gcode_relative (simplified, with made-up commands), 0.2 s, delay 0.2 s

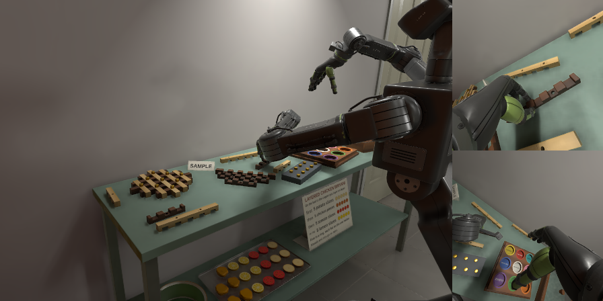R 463 -104 328, 1 0 -100, 100 0 1, 96, tips 15 -12 123, 21 106 124, 4 106 125, -13 107 122, -28 104 102. L 586 83 27, 0 1 -100, -94 -33 0, 5, tips 15 -33 124, 15 -61 125, 6 -44 67, -10 -40 59, -21 -40 54. Base. Camera -297 968 484, 76 -57 -32, -60 -80 0

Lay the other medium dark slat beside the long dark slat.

T2 G91 G1 X-0.1 Y2.3 Z16.9 A0.0 B0.0 C-1.7 S0.2
T2 M100 (middle) 0.0 0.0 -1.5
T2 M100 (ring) 0.1 -0.8 -1.2
T2 M100 (little) -0.2 -0.3 -1.0
